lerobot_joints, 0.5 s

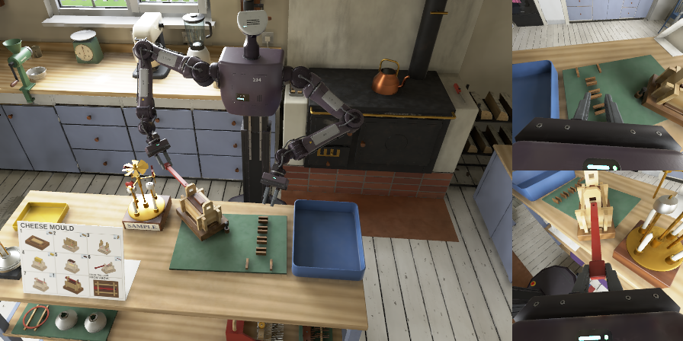R joints 43 113 -100 118 1 26 -129, 310 -376 153, 51 51 -69, 71 -71 0, 27. L joints 38 57 -71 118 -9 -47 -105, 530 138 169, 75 -23 -62, -30 -95 -1, 26. Torso joints 819. Base. Camera 1736 245 1409, -75 -10 -66, -11 99 -2
{"right_j1.pos": 43.2, "right_j2.pos": 112.8, "right_j3.pos": -100.4, "right_j4.pos": 117.5, "right_j5.pos": 0.8, "right_j6.pos": 26.3, "right_j7.pos": -129.0, "right_grip.pos": 25, "left_j1.pos": 38.3, "left_j2.pos": 57.2, "left_j3.pos": -71.2, "left_j4.pos": 118.1, "left_j5.pos": -8.5, "left_j6.pos": -47.2, "left_j7.pos": -104.8, "left_grip.pos": 23, "t1.pos": 818.9, "forward.pos": 0.0, "left.pos": 0.0, "turn_left.pos": 0.0}

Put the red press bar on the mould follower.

{"right_j1.pos": 43.6, "right_j2.pos": 110.2, "right_j3.pos": -97.0, "right_j4.pos": 119.4, "right_j5.pos": -2.2, "right_j6.pos": 22.2, "right_j7.pos": -127.0, "right_grip.pos": 0, "left_j1.pos": 38.3, "left_j2.pos": 57.2, "left_j3.pos": -71.2, "left_j4.pos": 118.1, "left_j5.pos": -8.5, "left_j6.pos": -47.2, "left_j7.pos": -104.8, "left_grip.pos": 23, "t1.pos": 818.9, "forward.pos": 0.0, "left.pos": 0.0, "turn_left.pos": 0.0}
